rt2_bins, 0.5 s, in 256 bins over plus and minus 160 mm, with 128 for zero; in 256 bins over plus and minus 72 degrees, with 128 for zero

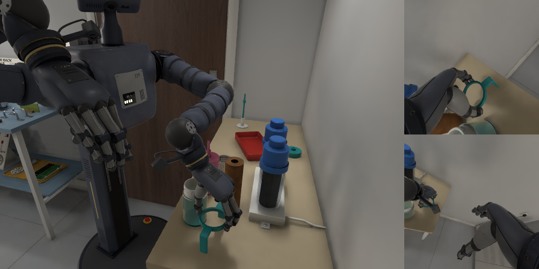R 425 -373 334, 0 0 -100, 100 0 0, 96, tips 15 -12 123, 21 106 124, 4 106 125, -13 107 122, -28 104 102. L 543 -180 85, 0 1 -100, -100 2 0, 65, tips 15 -6 125, 24 -86 125, 6 -86 125, -10 -40 63, -21 -40 56. Base. Camera 749 -592 524, -46 78 -42, 86 51 1

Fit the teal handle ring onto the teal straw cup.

0 128 128 128 128 128 128 0 128 128 128 128 128 128 128 128 128 128 128 128 128 128 128 101 143 203 128 128 128 122 128 127 127 128 129 128 128 129 128 128 128 125 128 128 126 128 128 128
